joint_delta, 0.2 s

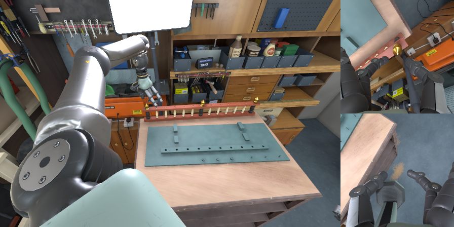R joints 112 46 -113 126 -71 -17 -102, 533 -203 220, 43 -1 -90, -1 -100 0, 40, tips 0 -30 145, 23 102 129, 0 28 147, -23 103 129. L joints 107 68 -118 51 -83 13 -6, 477 689 184, 1 0 -100, -20 98 0, 34, tips 0 26 145, 23 -101 131, 0 -25 147, -23 -102 129. Torso joints 932. Base. Head 48 42. Camera 111 64 706, 49 55 -67, 74 -67 0

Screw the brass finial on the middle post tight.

R497504499492505501488501t500500500i500500500m500501500r500500500 L498495500499499500504500t500500500i500497497m500500500r500500500 B509493500
